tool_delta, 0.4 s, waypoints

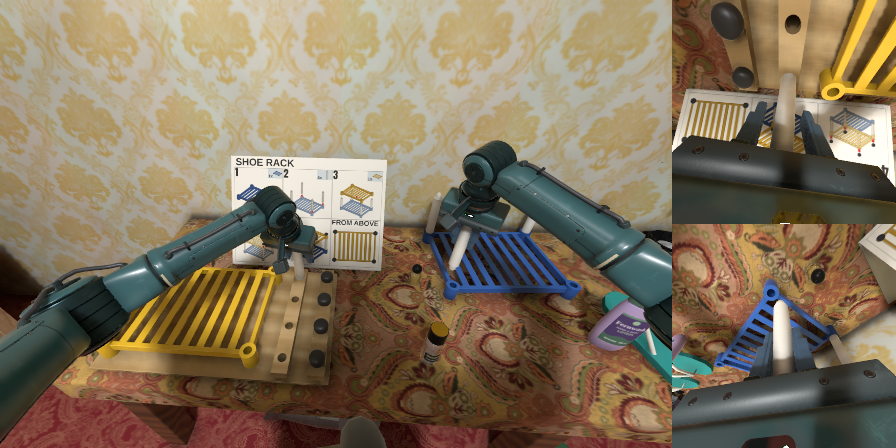R 282 393 458, 15 97 20, -78 -1 62, 22. L -91 466 486, 9 93 36, -97 0 24, 46. Base. Camera 563, 0 60 80, 100 0 0

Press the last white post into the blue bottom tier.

R500500500500500500479 L500500500500500499461 B500500500
